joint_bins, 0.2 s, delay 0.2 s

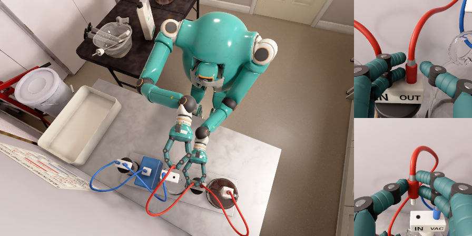R joints 85 24 -47 92 1 -74 152, 671 43 377, 98 15 -12, 15 -99 1, 8, tips 0 -13 145, 12 11 146, -12 13 146. L joints 41 -8 -4 88 -47 -38 125, 692 116 173, 99 14 -5, 14 -99 -5, 18, tips 0 18 145, 12 -17 146, -12 -17 146. Torso joints 470. Base. Camera 746 148 1006, -35 -24 -90, -37 92 -10

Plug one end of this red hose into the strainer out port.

119 121 135 114 114 144 128 0 128 128 128 128 128 128 128 128 128 116 134 119 147 147 125 115 49 128 127 128 128 128 128 128 129 128 128 128 128 128
